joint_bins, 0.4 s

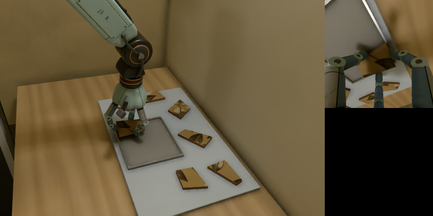R joints -4 27 105 5 41 -113, 450 52 48, -4 7 -100, -40 91 8, 57, tips 0 -36 147, 32 19 146, -32 19 147. Torso joints 224. Base. Camera 218 -543 580, 40 70 -59, 88 -46 6

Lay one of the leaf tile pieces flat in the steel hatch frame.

125 130 128 130 126 114 77 128 128 128 128 128 128 128 128 128 128 128 128 128
